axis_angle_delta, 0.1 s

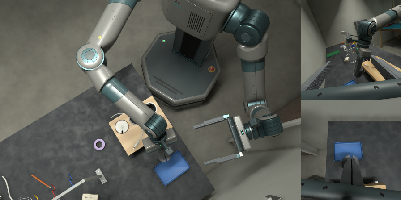R 640 225 139, 23 35 -91, 82 -57 -1, 2. L 538 317 310, 73 -65 -22, -68 -72 -11, 128. Base. Camera 693 194 1365, -18 -12 -98, -54 84 -1

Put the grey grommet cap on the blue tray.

right position: 1.9 4.6 -3.0; rotation: 0.18 -0.30 -0.94 2.7; gripper: 0.0
left position: 0.0 0.0 0.0; rotation: 0.28 -0.86 -0.42 0.1
base: 0.0 0.0 0.0
